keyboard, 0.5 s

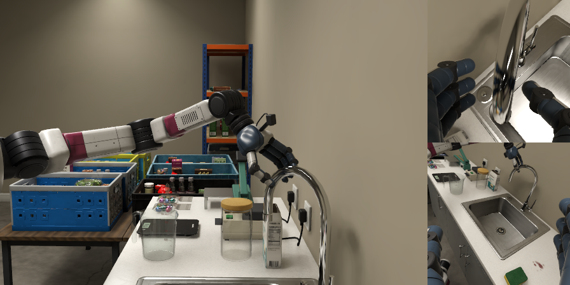R -445 82 595, 64 24 73, 77 -29 -57, 126, tips 0 -75 145, 23 74 147, 0 74 147, -23 74 147. L 162 229 1085, 55 74 -38, -71 18 -68, 53, tips 0 36 145, 23 -35 147, 0 -35 147, -23 -35 147. Camera 1464, 0 13 99, 100 -1 0

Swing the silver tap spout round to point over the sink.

L> a2 r3 s4 x14 thumb 0 -3 1 index 0 4 0 middle 0 4 0 ring 0 4 0
